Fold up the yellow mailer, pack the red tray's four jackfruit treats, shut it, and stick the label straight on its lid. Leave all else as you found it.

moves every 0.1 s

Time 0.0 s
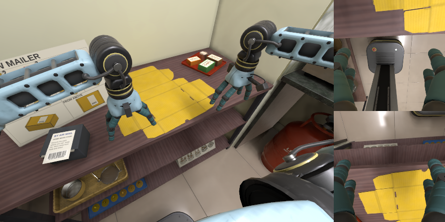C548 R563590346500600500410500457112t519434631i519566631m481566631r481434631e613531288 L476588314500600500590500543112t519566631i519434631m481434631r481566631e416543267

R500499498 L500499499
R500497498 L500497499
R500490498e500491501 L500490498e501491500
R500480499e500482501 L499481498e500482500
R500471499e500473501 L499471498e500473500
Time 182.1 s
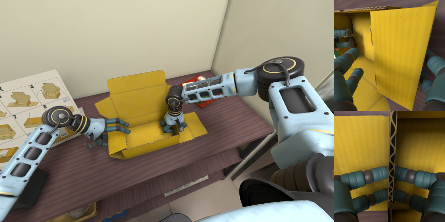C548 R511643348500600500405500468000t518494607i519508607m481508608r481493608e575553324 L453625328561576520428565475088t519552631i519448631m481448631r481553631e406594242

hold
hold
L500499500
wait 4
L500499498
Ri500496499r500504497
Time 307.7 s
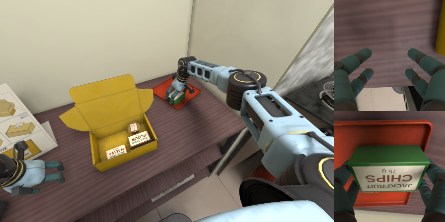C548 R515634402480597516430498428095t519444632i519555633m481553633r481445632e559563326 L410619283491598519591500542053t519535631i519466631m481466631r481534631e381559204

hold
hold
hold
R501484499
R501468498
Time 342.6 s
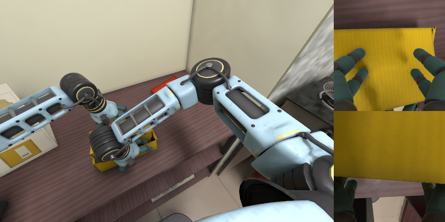C548 R473630307513595529575472560110t519436632i519563631m481563631r481437631e532553322 L455611333515596523589477539071t519544631i519456631m481457631r481544631e403560258

R502487495501503501500
R504486492501506501500
R505488490501508502500
R507489488500510502500 Lm500498500
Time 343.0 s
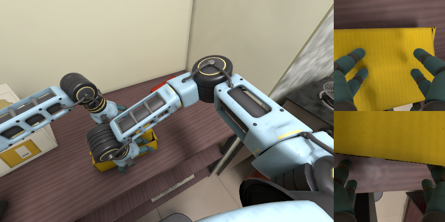C548 R474626306513595528578473556112t519436632i519564630m481563631r481437631e533552322 L455611333515596523589477539071t519544631i519456631m481456631r481544631e403560258

R515485485497510505500
R525479483494509507500i500500501e532490509
R538475487492508509500i500497502e552488512
R548474494491507509500 L502502498m500497500
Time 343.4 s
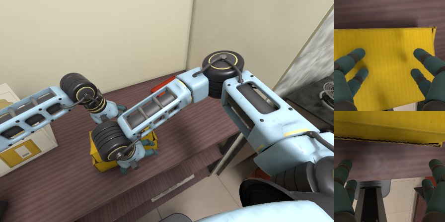C548 R480620301509597523585481549112t519436632i519566630m481563631r481437631e540549325 L455611333515596523589477539071t519544631i519456631m481457631r481544631e403560258

R555478505491505508500i500497501 L505501494
R558482514492504506500 L508500490
R559485519492503505500 L512499484
R558485520493502504500 L516500480
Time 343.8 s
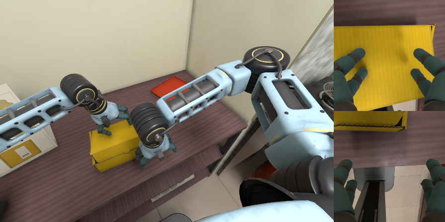C548 R497615304501599513589492546111t519436632i519563631m481563631r481437631e566547325 L456611331515596523589477539071t519544631i519456631m481455631r481544631e402560257

R555486520494502504500 L517502478
R549488517495502503500 L518504478m500499501
R534492512496501502500 L517507478m500500501
R519496506 L517510479
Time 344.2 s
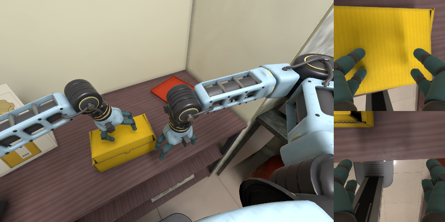C548 R513611310497600507590500544111t519436632i519563631m481563631r481437631e589548317 L461611325515596523589477539071t519544631i519456631m481453631r481544631e401560256

R507498502499500500500 L515515481m500502500
L512519484m500502500
L509521488m500502500
L507520491
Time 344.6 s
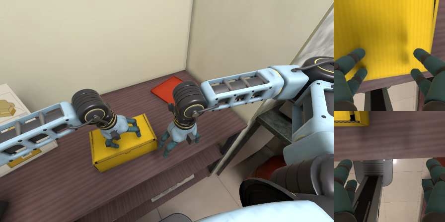C548 R515610311497600506590500544111t519436632i519563631m481563631r481437631e592549316 L465615320515596523589477540071t519544631i519456631m481455631r481544631e401562256

L504516494m500502501
hold
hold
hold
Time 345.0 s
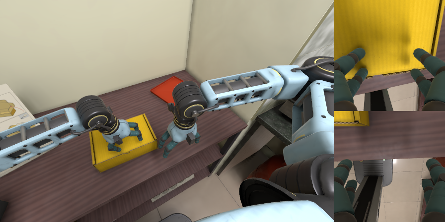C548 R515610311497600506590500544111t519436632i519563631m481563631r481437631e592549316 L466619319515596522589477540071t519544631i519456631m481456631r481544631e401564256

L501502499
hold
R500494500500499500500t500504500i500496500m500496500r500505500 L498495498501499498500t500488500i500513500m500512500r500488500
R500483502500496500500 L491482497503498497500m500511500
R500477508500491500500i500496500 L476474495506494493500t500488500i500512500m500511500r500488500
R500477514499484499500t500503500i500496500m500496500r500504500 L455474491509490489500t500488500i500512500m500512500r500488500
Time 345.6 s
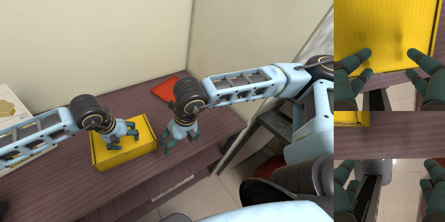C548 R515607312497600506588500547103t519440632i519560632m481560632r481441631e592547315 L464615319517595525587474541050t519533631i519467631m481465631r481534631e398563252

R500482520499479499500t500503500i500496500r500504500 L438481487511487486500t500488500i500512500m500512500r500488500
R500488524499476498500t500503500i500496500m500496500r500504500e501494499 L427489484513486484500t500488500i500512500m500513500r500488500
R500493526499475499500t500503499i500496499m500497499r500504499 L424493483513485484500t500495500i500507500m500508500r500489500
R500495528499475499500t500503499i500497499m500497499r500504499 L423495484514485483500t500495500i500505500m500506499r500494500
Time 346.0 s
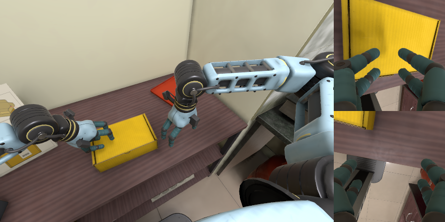C548 R515602319497600504574500567095t519444632i519555632m481555632r481446631e593546315 L443610315528587540575454548025t519520631i519479631m481478632r481522631e385563230

R501497528499475499500t500504500i500496500m500496500r500504500 L424495484514485483500t500498500i500501500r500498500
R501497528500475498500t500505500i500495500m500495500r500506500 L423496484514485483500t500493498i500509497m500510497r500492497
R501498528500475498500t500505500i500495500m500495500r500506500 L423496484513484484500t500499500i500501500m500501500r500498500
R501498528500475498500t500504500i500495500m500495500r500506500 L423496484513484484500t500495498i500508498m500508498r500491497
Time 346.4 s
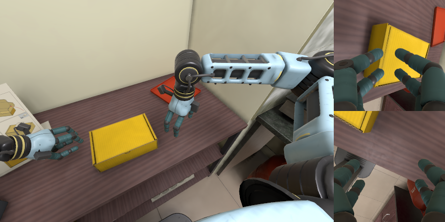C548 R515601328497600501553500585085t519449631i519550631m481551631r481451631e592546316 L420608310535574558556434550015t519515630i519484630m481485630r481516630e381562205

R501498528500475498500t500505500i500495500m500495500r500506500 L423496485513484484500t500502501i500498501m500498501r500502501
R501498528500475499500t500505500i500495500m500495500r500506500 L423496485514484484500
R501498526500477499500t500505500i500495500m500495500r500506500 L423496485514484484500
R501498523500479499500t500505500i500495500m500495500r500506500 L423496484514484484500
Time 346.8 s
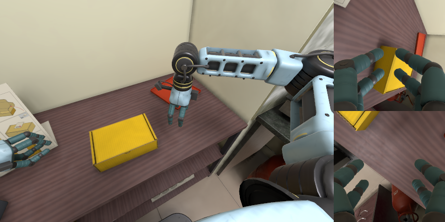C548 R515600337499600500528500596074t519455631i519545631m481546631r481458631e590546317 L395606306536558573534419548017t519517631i519483630m481484631r481516631e383558191

R501498517500484499500t500505500i500495500m500495500r500505500 L427495485513485486500
R501499510t500505500i500495500m500495500r500505500 L435495487510489489500
Rt500505500i500495500m500495500r500505500 L450495490507493493500
Rt500505500i500495500m500495500r500505500
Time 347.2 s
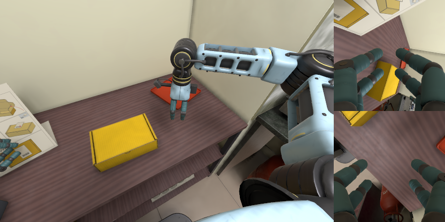C548 R515600342500600500514501599063t519460631i519540631m481540631r481463631e588546318 L373605302532544584516410541018t519517631i519483631m481483631r481517631e384558188

Rt500505500i500495500m500495500r500505500 L488498497
Rt500505500i500495500m500495500r500505500
Rt500505500i500495500m500495500r500505500
Rt500505500i500495500m500495500r500505500
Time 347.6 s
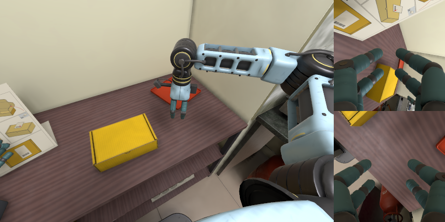C548 R515600342500600500514500599052t519466631i519534631m481535631r481468631e588546318 L370604301532542585515409540018t519517631i519483631m481483631r481517631e383558188

Rt500505500i500495500m500495500r500505500
Rt500505500i500495500m500495500r500505500
Rt500505500i500495500m500495500r500505500
R502500499t500505500i500495500m500495500r500505500 L502500500
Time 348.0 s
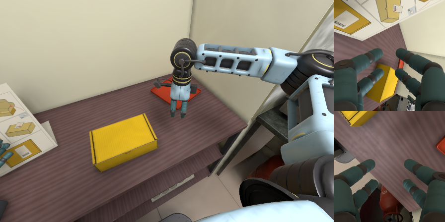C548 R515600342500600500514500599041t519472631i519529631m481530631r481474631e588546318 L370604301532542585515409540018t519517631i519483631m481483631r481517631e383558188

Rt500505500i500495500m500495500r500505500
Rt500505500i500495500m500495500r500505500
Rt500505500i500495500m500495500r500505500
R501499499t500505500i500495500m500495500r500505500
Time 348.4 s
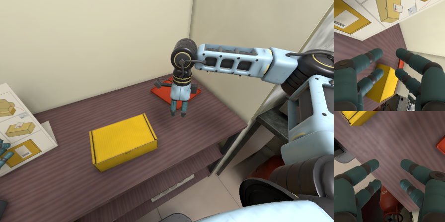C548 R515600342500600500514500599030t519478631i519524631m481525631r481479631e588546318 L370605302532542585515409540018t519517631i519483631m481483631r481517631e383558188

Rt500505500i500495500m500495500r500505500
Rt500505500i500495500m500495500r500505500
Rt500505500i500495500m500495500r500505500
Rt500505500i500495500m500495500r500505500
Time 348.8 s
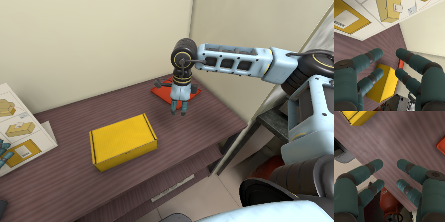C548 R515600342500600500514500599018t519484631i519518631m481519631r481485631e588546318 L370605302532542585515409540018t519517631i519483631m481483631r481517631e383558188

Rt500505500i500495500m500495500r500505500
Rt500505500i500495500m500495500r500505500 B499499504
Rt500505500i500495500m500495500r500505500 B496498514
Rt500505500i500495500m500495500r500505500 B492496528
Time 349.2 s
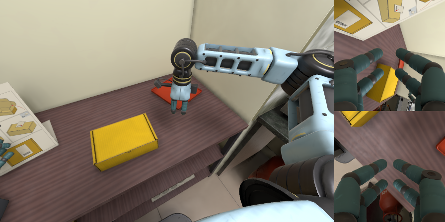C548 R515600342500600500514500599007t519490631i519513631m481514631r481490631e589546318 L370605301532542585515409540018t519517631i519483631m481483631r481517631e384558188

Rt500505500i500495500m500495500r500505500 B489494542
Rt500505500i500495500m500495500r500505500 B486492554
Rt500503500i500495500m500495500r500503500 B483491564
Ri500495500m500495500 B480490572
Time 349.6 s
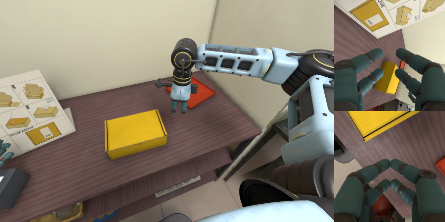C548 R515600342500600500514500599000t519495632i519509632m481509631r481495631e589546318 L370605301532542585515409540018t519517631i519483631m481483631r481517631e384558188

Rt500505498i500492497m500493497r500507497 B479489577
Rt500505498i500494497m500494497r500506497 B479488580
Rt500504498m500496498r500506498 B480488579
Rt500504498m500495498 B480489575
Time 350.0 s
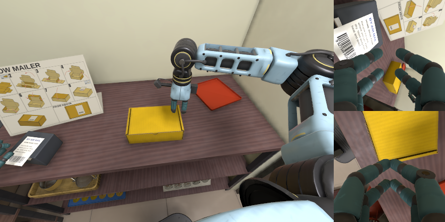C548 R515600342500600500514500599000t519495631i519508632m481508631r481495631e589546319 L370605302532542585515409540018t519517631i519483631m481483631r481517631e383558188

Ri500494497r500506498 B482490569
B484491560
B487493549
Rt500503498i500495497 B490495536
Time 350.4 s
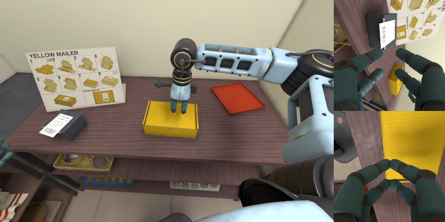C548 R515600342500600500514500599000t519495631i519508631m481508631r481495631e588546319 L370605302532542585515409540018t519517631i519483631m481483631r481517631e383558189

Rr500505497 B494497522
Ri500495498
Rm500495498
L501499500
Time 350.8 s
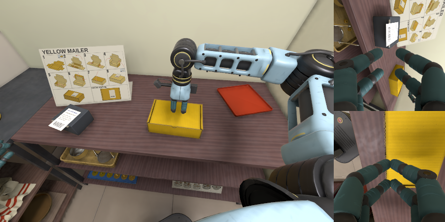C548 R515600342500600500514500599000t519495631i519508631m481508631r481495631e588546318 L370605302532542585515409540018t519517631i519483631m481483631r481517631e383558189

Rt500502499i500495498
Rr500504498
hold
Rm500496498
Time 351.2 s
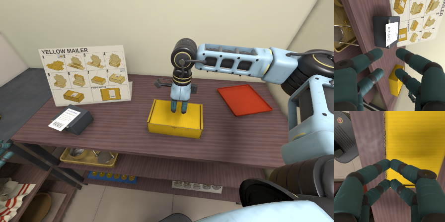C548 R515600342500600500514500599000t519495631i519508631m481508631r481495631e588546318 L370605302532542585515409540018t519517631i519483631m481483631r481517631e383558188

Ri500496498
hold
Rm500496498
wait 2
Rt500502499 L505506508
L508513517
Rr500504498 L513522529
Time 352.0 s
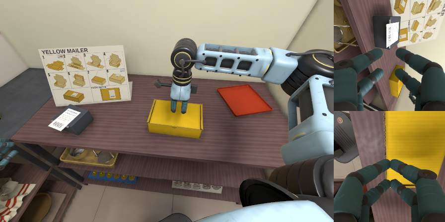C548 R515600342500600500514500599000t519495631i519508631m481508631r481495631e588546318 L371606304532542585515409540018t519517631i519483631m481483631r481517631e383559190

L516527536
L518531540
L518531540
Rm500497498 L517528537
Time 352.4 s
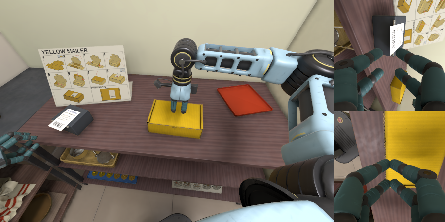C548 R515600342500600500514500599000t519495631i519508631m481508631r481495631e588546318 L376615315532542585515409540018t519517631i519483631m481483631r481517631e382567200

L514524531
L510516521
Rt500502499r500503498
hold
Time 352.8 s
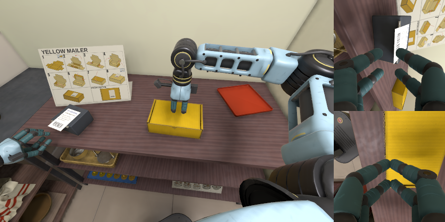C548 R515600342500600500514500599000t519495631i519508631m481508631r481495630e588546318 L379622324532542585515409540018t519517631i519483631m481483631r481517631e383573208

hold
hold
L501501504
L501502510
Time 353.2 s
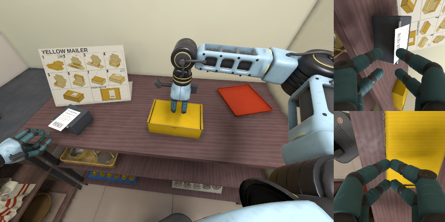C548 R515600342500600500514500599000t519495631i519508631m481508630r481495630e588546318 L379622325532542585515409540018t519517631i519483631m481483631r481517631e383573208

L502504516
L503505520
L506504522
Ri500497499 L507502522
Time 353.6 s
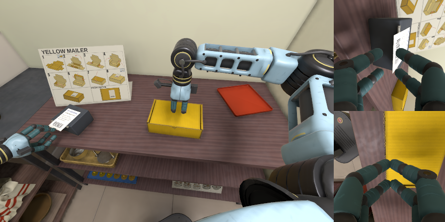C548 R515600342500600500514500599000t519495631i519508631m481508630r481495630e588546318 L380624331532542585515409540018t519517631i519483631m481483631r481517631e384575214

L507500520
L507499517t500495500i500504500m500504500r500495500
Ri500497498 L505499511
Rt500501499 L503498506t500495500m500505500
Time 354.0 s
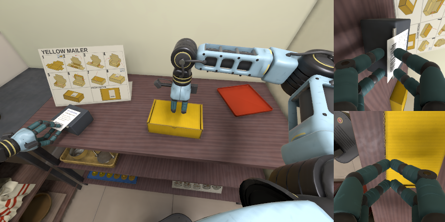C548 R515600342500600500514500599000t519495631i519508631m481508630r481495630e588546318 L382624336532542585515409540012t519513631i519485631m481486631r481514631e386576219

L501497502t500495500i500504500m500505500r500495500
L501496500t500495500i500504500m500505500r500495500
Rt500502499 L501495499t500495500i500504500m500505500r500495500
Ri500497499 L501495499t500495500i500504500m500505500r500495500
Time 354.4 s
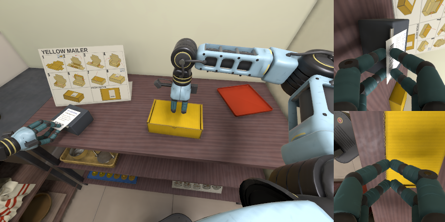C548 R515600342500600500514500599000t519494630i519508630m481508630r481495630e588546318 L382623337532542585515409540003t519508631i519489631m481490631r481509631e385576220

L501495499t500496500i500504500m500505500r500495500
Li500504500
Lt500500499i500504501m500501500r500500499
Lt500496498i500503499m500504498r500496498
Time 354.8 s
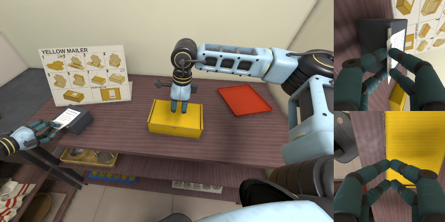C548 R515600342500600500514500599000t519494630i519508630m481508630r481495630e589546318 L382622337532542585515409540000t519507632i519492632m481492632r481507632e385575220

Lt500493497i500507497m500509496r500491496
Lt500491496i500508495m500511495r500489495
hold
Lt500493497
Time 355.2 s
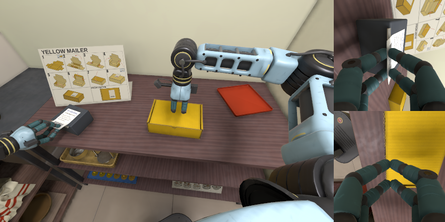C548 R515600342500600500514500599000t519494630i519508630m481508630r481495630e588546318 L382622337532542585515409540000t519505631i519492631m481493631r481506631e385575220

Ri500496499 L499495495i500508496
L497487490r500491496
L494478483
L492469476
